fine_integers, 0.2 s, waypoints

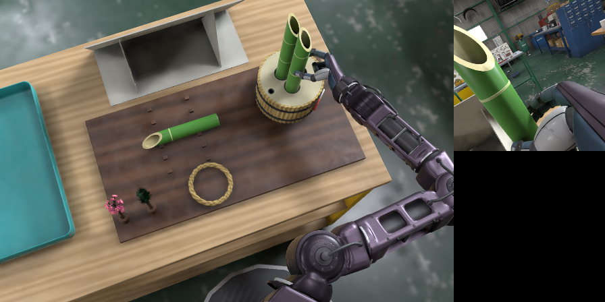R 269 -598 242, 91 19 -37, 20 -98 -1, 30, tips 12 18 104, 19 60 105, 5 60 105, -9 35 47, -18 35 43. Base. Camera 174 10 1354, 13 -28 -95, -89 -45 1
26923,-59805,24219,-24918,-2474,-16950,2968,1203,1755,10425,1924,5976,10509,487,5989,10487,-870,3522,4749,-1811,3460,4291,0,0,0

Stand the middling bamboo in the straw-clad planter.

26898,-59883,22887,-24917,-2476,-16951,1470,1464,4378,9573,1795,4555,10133,442,4677,10008,-888,3538,4739,-1754,3389,4351,0,-5,-3
